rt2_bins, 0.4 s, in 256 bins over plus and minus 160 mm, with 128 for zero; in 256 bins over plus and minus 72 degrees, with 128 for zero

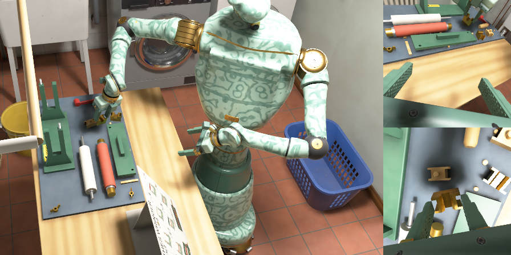R 250 -529 94, 7 -29 -95, -85 48 -21, 45. L 330 -137 173, 0 -85 -53, -100 0 1, 110. Base. Camera 1549 125 1532, -69 -14 -71, -29 95 9

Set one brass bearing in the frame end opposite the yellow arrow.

0 92 146 129 97 145 164 170 128 128 128 128 128 128 0 128 128 128
